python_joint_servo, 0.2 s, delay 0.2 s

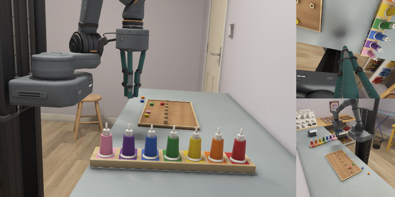R joints -61 106 8 120 -16 61 -119, 334 -64 155, 0 0 -100, 84 -54 0, 18. Torso joints 708. Base. Camera 431 -924 335, -5 97 -22, 100 6 5
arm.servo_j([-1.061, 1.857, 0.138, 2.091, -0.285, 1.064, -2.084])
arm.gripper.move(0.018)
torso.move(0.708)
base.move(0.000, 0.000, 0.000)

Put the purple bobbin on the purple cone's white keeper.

arm.servo_j([-0.811, 1.813, 0.272, 1.874, -0.331, 1.162, -2.028])
arm.gripper.move(0.013)
